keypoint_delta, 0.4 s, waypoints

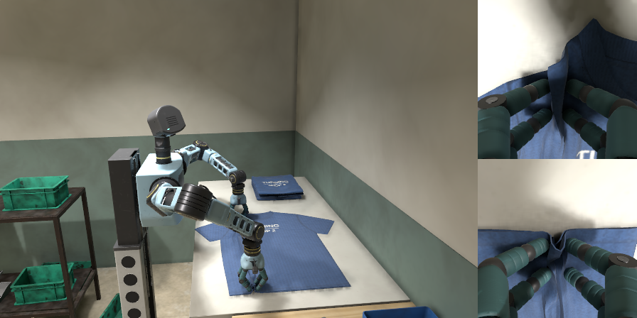R 36 785 1104, 0 100 0, -100 0 -9, 15, tips 19 -16 129, 19 15 129, -19 15 129, -19 -15 129. L -16 786 1687, 0 100 -1, 100 0 9, 13, tips 19 16 129, 19 -13 128, -19 -13 128, -19 14 128. Base. Camera 801, -1 27 96, 100 2 0

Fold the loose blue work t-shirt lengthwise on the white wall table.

R500503500485500498515500501t500514495i500480492m500479491r500521492 L499502500487500498514500501t500484495i500522490m500522490r500478490 B500500500
